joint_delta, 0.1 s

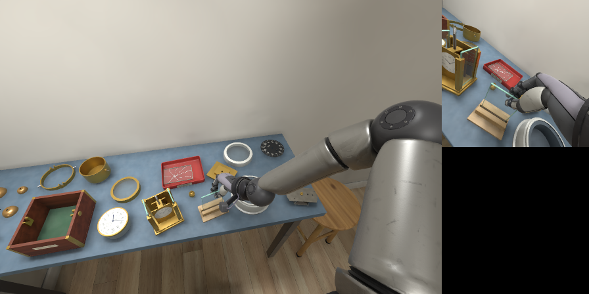R joints 125 36 20 128 -10 29 -22, 444 -55 119, 3 39 -92, 97 20 11, 0, tips 12 32 105, 20 45 106, 6 45 106, -8 33 55. Torso joints 819. Base. Camera 129 -16 691, 66 -12 -74, -18 -98 0

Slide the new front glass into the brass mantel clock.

R499500500500500500500499t503526488i497487494m499491494r500500497
